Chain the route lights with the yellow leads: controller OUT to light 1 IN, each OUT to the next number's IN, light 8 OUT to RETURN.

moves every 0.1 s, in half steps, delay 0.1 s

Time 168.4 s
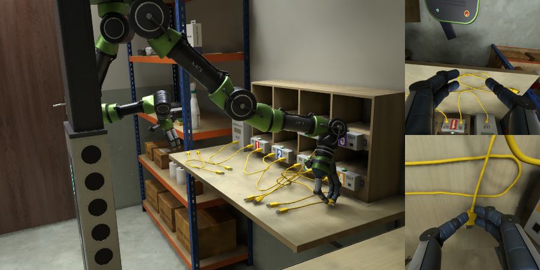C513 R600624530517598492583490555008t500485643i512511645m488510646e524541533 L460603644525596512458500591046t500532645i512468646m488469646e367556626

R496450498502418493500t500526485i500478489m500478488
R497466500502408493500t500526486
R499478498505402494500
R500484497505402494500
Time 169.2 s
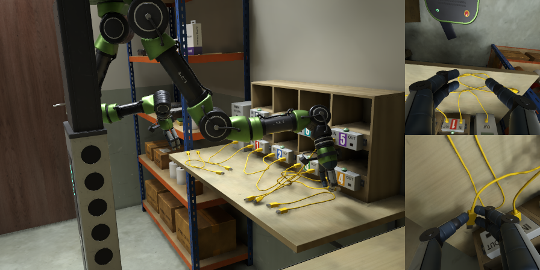C513 R601615530518597518499482598008t500485643i512511646m488510646e504556528 L460603644525596512458500591046t500532645i512468646m488469646e367556626

R520496507506408498500t500519492i500484493
R529502513507418500500m500484493
R540508518504434499500
R544510520504454499500t500522489i500482491m500482491
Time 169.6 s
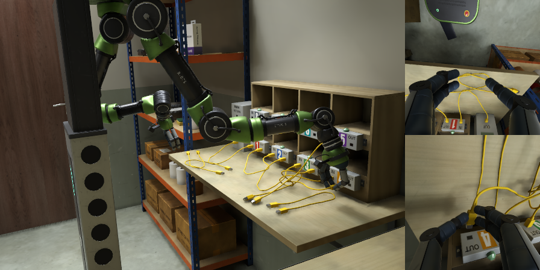C513 R604614532504595530443478579009t500485644i512511646m488510646e505556526 L460603644525596512458500591046t500532645i512468646m488469646e367556625

R533508515502474499500t500524487i500480490m500479489
Rt500527485i500478489m500477488
hold
Rt500521490i500482492m500481491
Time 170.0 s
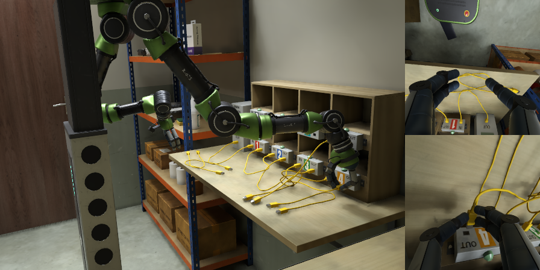C513 R610616534499595531431477569008t500486643i512511646m488511646e512552526 L460603644525596512458500591046t500532645i512468646m488469646e367556626

Rt500518492i500484493m500484493
hold
hold
hold
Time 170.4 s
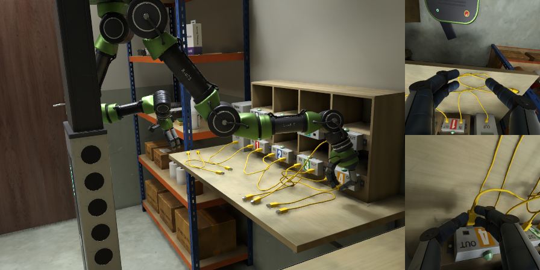C513 R610616534500595531431477569008t500485644i512511646m488511646e512552526 L460603644525596512458500591046t500532645i512468646m488469646e367555626

hold
hold
R505500504502504506500
R512500506503508510500
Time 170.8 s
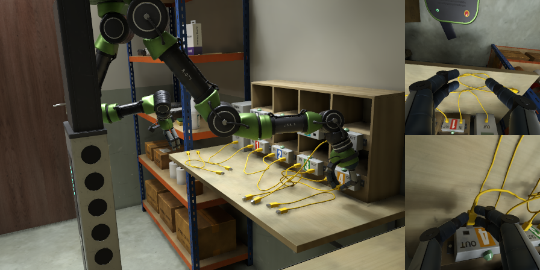C513 R610616534500595531432477569008t500485644i512511646m488511646e512552526 L460603644525596512458500591046t500532645i512468646m488469646e367556626

R519500509504510509500
R519500509502506506500
R515500507
R513496508
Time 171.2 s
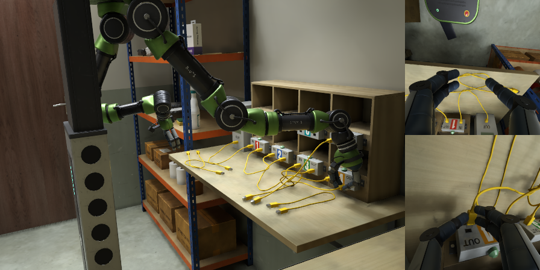C513 R613616536496594533436472572008t500485644i512511646m488511646e517547526 L460603644525596512458500591046t500532645i512468646m488469646e367556626

R509496506
R509496506
Rt500521490i500482492m500481491
Rt500524488i500479490m500479490
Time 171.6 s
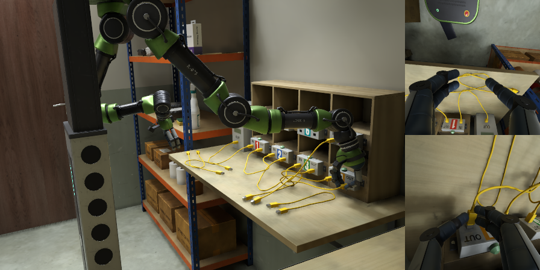C513 R614616536496594533436472572009t500485644i512511646m488511646e520545526 L459603644525596512458500591046t500532645i512468646m488469646e367555626

Rt500526486i500477489m500477488
R502498503
hold
hold
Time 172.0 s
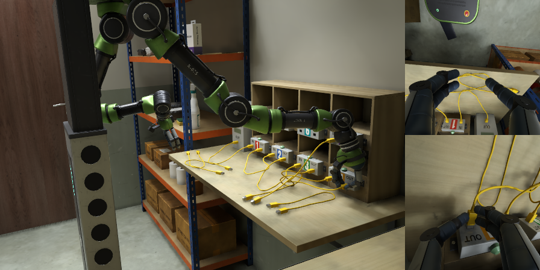C513 R615616536496594533436472572008t500486643i512511646m488511646e521545526 L460603644525596512458500591046t500532645i512468646m488469646e367556625

R506498505
R510498507
R513498508
R514496509
R518496511
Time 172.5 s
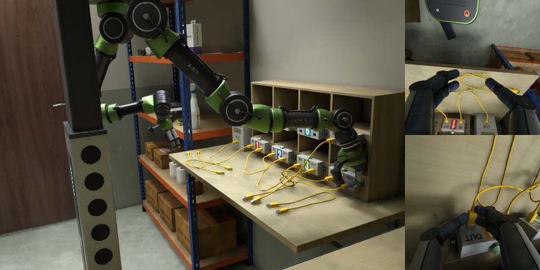C513 R615616537495594532436472572008t500486643i512511646m488511646e522544527 L459603644525596512458500591046t500532645i512468646m488469646e367556625

R521498512
hold
hold
hold
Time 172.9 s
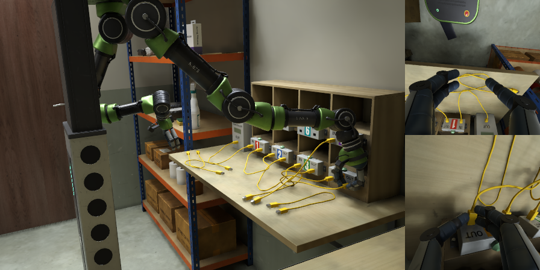C513 R617616537495594532436472572008t500486643i512511646m488511646e524541527 L459603644525596512458500591046t500532645i512468646m488469646e367556625

hold
R502498503t500522489i500481490m500480490
R496498501t500507496i500496496m500495496
R494498499t500489502i500513500m500513500
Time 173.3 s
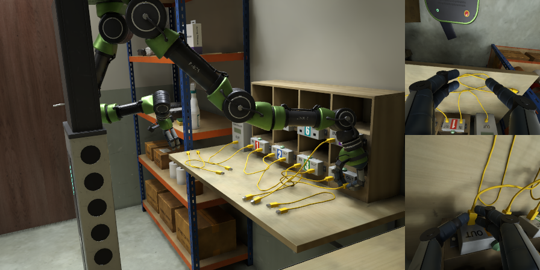C513 R617616537495594532436472572008t500486643i512511646m488511646e524541527 L459603644525596512458500591046t500532645i512468646m488469646e367556625

Rt500482503i500519501m500519501
R493496500t500480503i500521501m500521501
R489492498t500489501i500512500m500512500
R478478491500504500500t500497500i500504500m500504500
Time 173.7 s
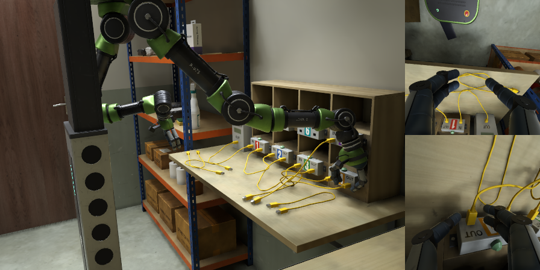C513 R617616538496594532436472572039t500471646i512527647m488527647e522543527 L460603644525596512457500590046t500532645i512468646m488469646e367556625

R464462484500510500500
R441444481499530498500i500499500
R421436484498552497500
R410436489498574494500
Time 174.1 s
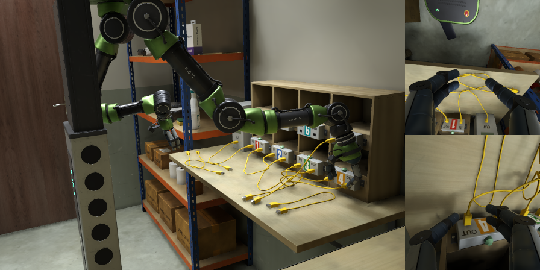C513 R610610535500595532443473578047t500467646i512532646m488531647e516549526 L460603644525596512458500591046t500532645i512468646m488469646e367555626

R409442495499586488500
R414450498503590478500
R418458500506588468500
R421464501514584458500
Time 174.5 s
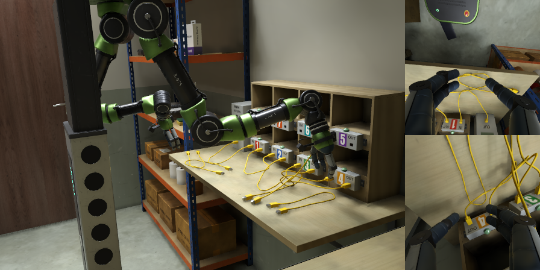C513 R597601534520594528479476595047t500468646i512531646m488531647e498559527 L460603644525596512458500591046t500532645i512468646m488469646e367556626

R423468500518582454500
R422474503527580455500
R422478505534580458500
R418486510541578465500
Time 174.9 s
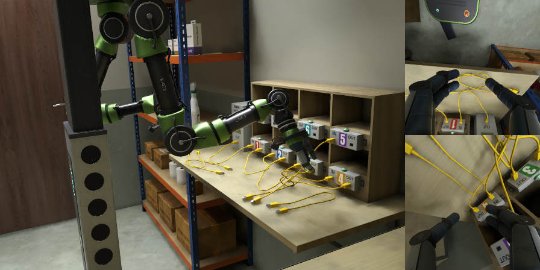C513 R584594534558580516523464590047t500468646i512531646m488531647e476566526 L460603644525596512458500591046t500532645i512468646m488469646e367556625

R417492512547578473500
R413498514553578484500
R412502515557576493500
R411506518560574501500
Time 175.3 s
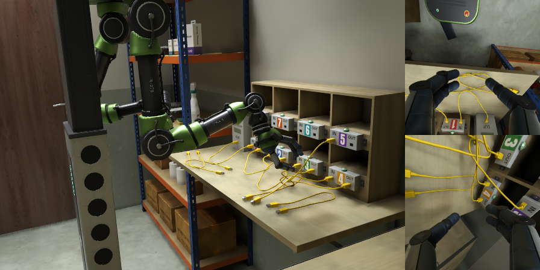C513 R570593537575566505551437558047t500468646i512531646m488531647e458567523 L460603644525596512458500591046t500532645i512468646m488469646e367556625

R410508519563572508500
R413508520565570514500
R418510520566568519500
R425518520567568523500
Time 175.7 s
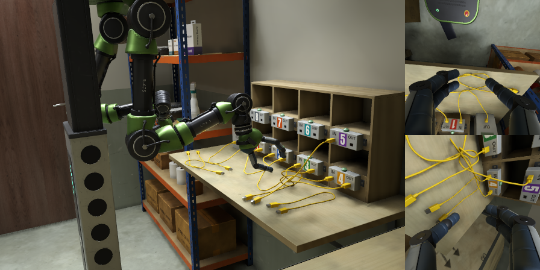C513 R555594540573568497568427506047t500468646i512531646m488531647e448567520 L460603644525596512458500591046t500532645i512468646m488469646e367556625

R434528521568566525500
R443538524567566527500
R452546526564566530500
R460554527559566536500
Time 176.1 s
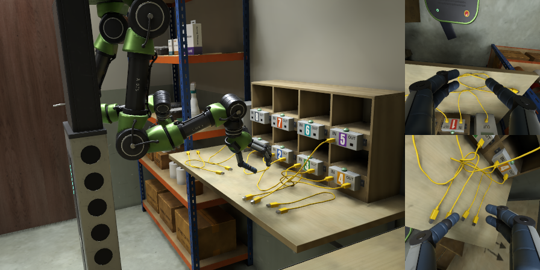C513 R543599544562579499569445452047t500468646i512531646m488531647e440565519 L459603644525596512458500591046t500532645i512468646m488469646e367556625

R467556527552566544500
R477554522535560558500
R484548519517552570500
R492544516501542576500
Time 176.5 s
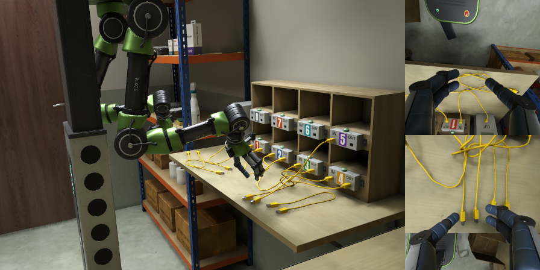C513 R537609549538592503553481417047t500468646i512531646m488531647e439565520 L459603644525596512458500591046t500532645i512468646m488469646e367556625

R495542514492534573500
R499540508488524561500
R499536506489514546500
R498524501492506526500
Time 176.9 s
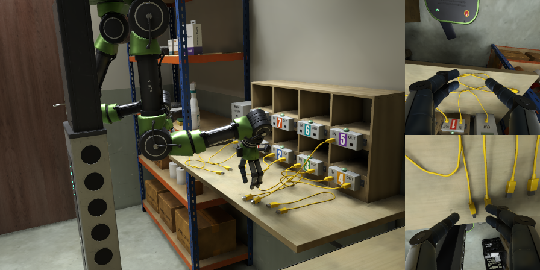C513 R536617551498600496540497408047t500468646i512531646m488531647e457567523 L460603644525596512458500591046t500532645i512468646m488469646e367556625

hold
hold
R499498498500500500500
hold
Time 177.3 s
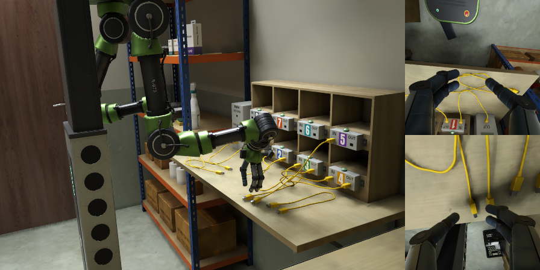C513 R535619551490599494539498408047t500468646i512531646m488531647e463567524 L460603644525596512458500591046t500532645i512468646m488469646e367556625

hold
hold
hold
R500504500498500507500t500505500i500496500m500496500
R500508500495500514500t500512500i500488500m500488500
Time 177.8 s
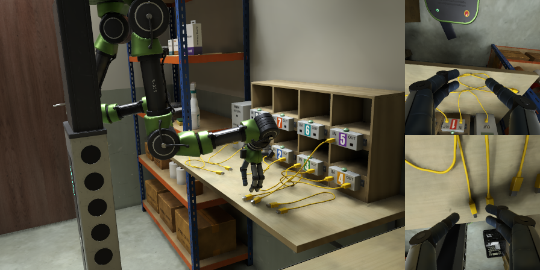C513 R536619551490599494538498408046t500468646i512531646m488531647e463567524 L460603644525596512458500591046t500532645i512468646m488469646e367556625

R503516500491498519500t500506500i500496500m500496500
R504522499491498522500t500509497i500493498m500493498
R504528499491498519500t500504500i500497500m500496500
R502530499495500514500i500496500m500496500
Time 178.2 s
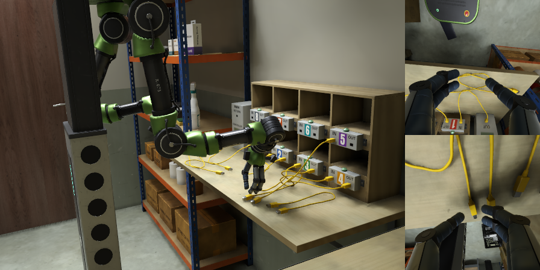C513 R536622551479597489539498408027t500478644i512523646m488523646e469567525 L460603644525596512458500591046t500532645i512468646m488469646e367556625

R500528500498500507500t500500501i500497501
R497524500t500509497i500493499m500493498
R499518498t500499500i500499500m500499500
R500512500t500498501
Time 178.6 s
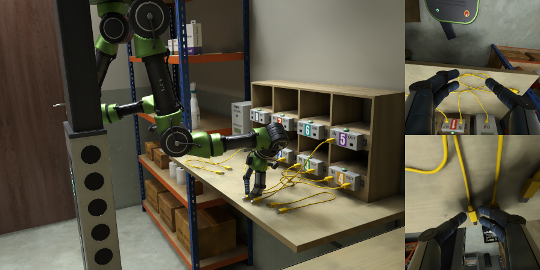C513 R536627551474596488540499408017t500483644i512518646m488517646e473566526 L460603644525596512458500591046t500532645i512468646m488469646e367556625

R500506500500500500500i500502501
Ri500502501
Ri500502501
hold
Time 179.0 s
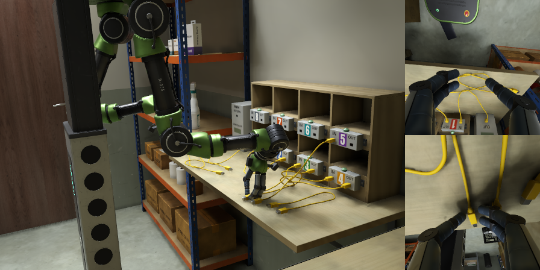C513 R536628551474596487540498408022t500480646i512518646m488519646e473566526 L459603644525596512458500591046t500532645i512468646m488469646e367556625

hold
R497502500t500506500i500497501m500496500
hold
Rt500506499i500496500m500496500
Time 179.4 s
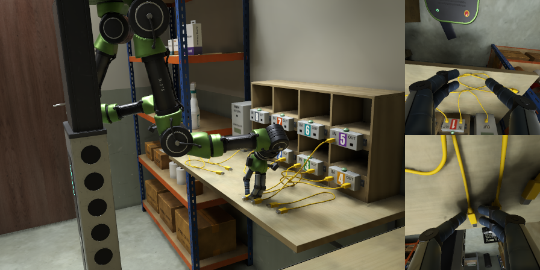C513 R536628551474596487540498408018t500482646i512518646m488517646e473566526 L459603644525596512458500591046t500532645i512468646m488469646e367556625

Rt500506499i500495500m500496500
R496504501t500506500i500495500m500495500
Rt500499500i500495500m500501500
Rt500498500i500495500m500501500
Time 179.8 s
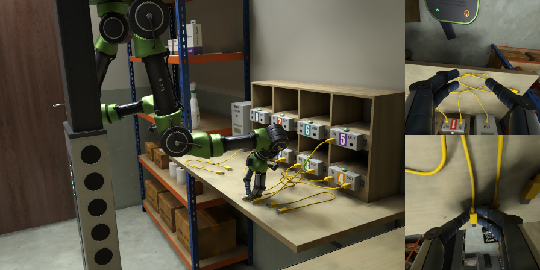C513 R536627551475596487540498408010t500488646i512515647m488515647e473566526 L460603644525596512458500591046t500532645i512468646m488469646e367556625

Ri500495500
Ri500495500
Ri500495500
Ri500494500
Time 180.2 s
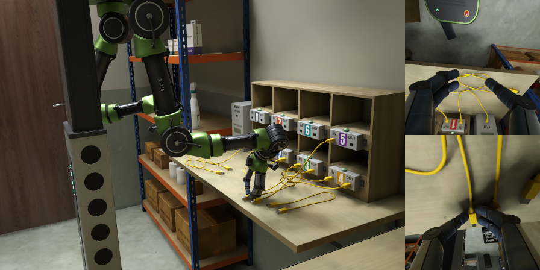C513 R536627551475596487540498408012t500485646i512513647m488516647e473566526 L460603644525596512458500591046t500532645i512468646m488469646e367556625

Rt500506497i500495498m500495498
Rt500518492i500487494m500486495
Rt500527485i500479489m500478490
Rt500528483i500477488m500477489
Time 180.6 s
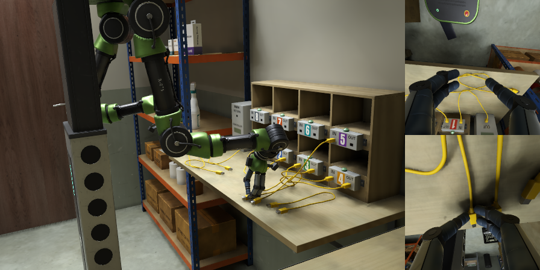C513 R536628551475596487540498408007t500488644i512511646m488513646e473566526 L460603644525596512458500591046t500532645i512468646m488469646e367556625

Rt500526484
R499498498500500500500t500526485
hold
hold
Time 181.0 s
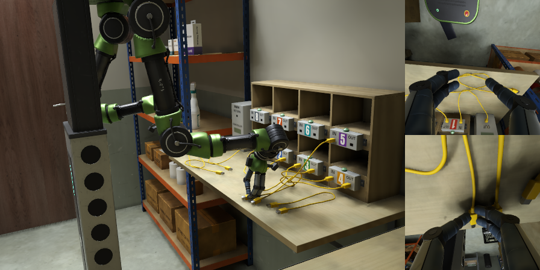C513 R536628551475596487540498408005t500490643i512511646m488513646e473566526 L460603644525596512458500591046t500532645i512468646m488469646e367556625

hold
Rt500524486i500478490m500479490
Rt500515492i500487494m500487494
Rt500499500i500501499m500500499
Rt500489502i500509500m500507500
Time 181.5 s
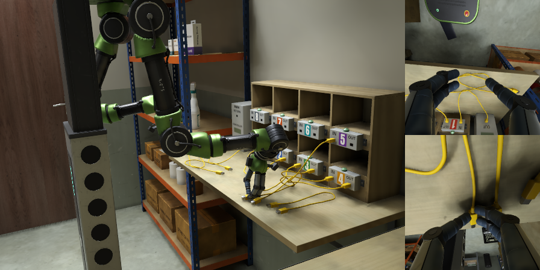C513 R536628551475596487540498408005t500490643i512511646m488513646e473566526 L460603644525596512458500591046t500532645i512468646m488469646e367556625

Rt500488503i500509501m500508501
Rt500489502i500509501
Rt500496501i500504501m500503501
hold
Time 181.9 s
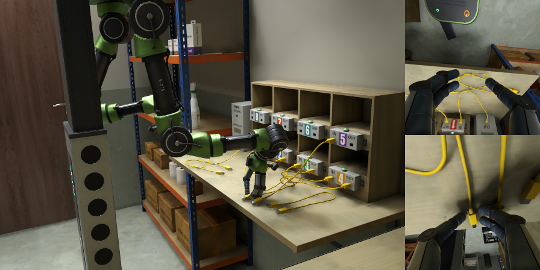C513 R536628551475596487540498408024t500478646i512519646m488520647e473566526 L460603644525596512458500591046t500532645i512468646m488469646e367556625

Rt500501500
hold
hold
hold
hold
Rm500499500
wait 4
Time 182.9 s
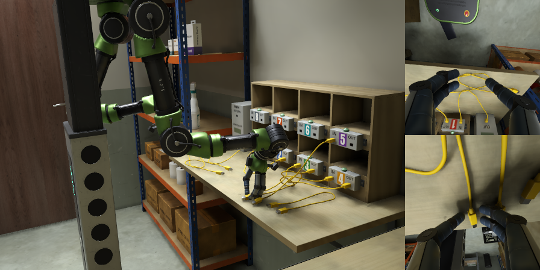C513 R536627551475596487540498408025t500478646i512520647m488520647e473566526 L460603644525596512458500591046t500532645i512468646m488469646e367556625

R500502500
R499502498501500502500
hold
hold
hold
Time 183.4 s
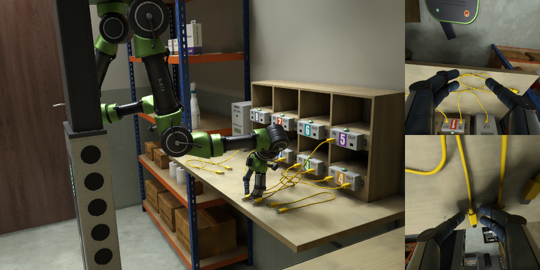C513 R536628551474596488540499408025t500478646i512520646m488520647e473566526 L459603644525596512458500591046t500532645i512468646m488469646e367556625

R494504499502502499500t500503500i500500501m500498500
R492506499t500506500i500496501m500494500
R489508498t500506500
Rt500506500i500495500m500494500
R492508499t500506500i500495500m500494500
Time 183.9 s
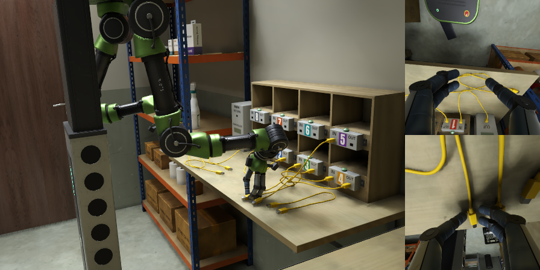C513 R536627551475596488539499408018t500483646i512519647m488516647e472567526 L460603644525596512458500591046t500532645i512468646m488469646e367556625

Rt500506500i500495500m500494500
Rt500501499m500499499
Ri500495500
hold
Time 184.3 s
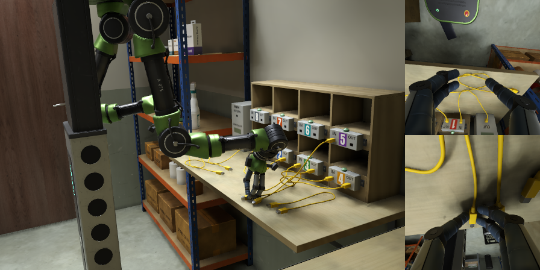C513 R536628551475596488539498408011t500487646i512517646m488513648e472567526 L460603644525596512458500591046t500532645i512468646m488469646e367556625

hold
Rt500505498i500497499m500496499
Rt500517493i500488496m500487495
Rt500526486i500480492m500479490
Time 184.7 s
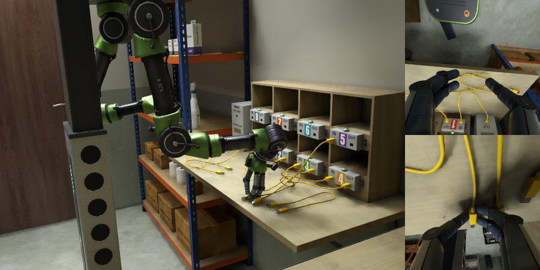C513 R536628551475596488539498408011t500486645i512516646m488513647e472567526 L459603644525596512458500591046t500532645i512468646m488469646e367556625

Rt500527484i500478491m500476488
Rt500526484
R496504501500500503500
R496496501496500501500i500479491
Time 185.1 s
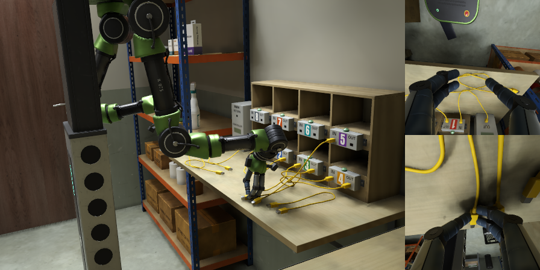C513 R535628551475596488539499408006t500491643i512514645m488513646e472567526 L459603644525596512458500591046t500532645i512468646m488469646e367556625

R495490504486500498500
R495486506463498490500
R494486509437498482500t500520489i500483493m500480491
R492490513411498474500t500517491i500486494m500483492
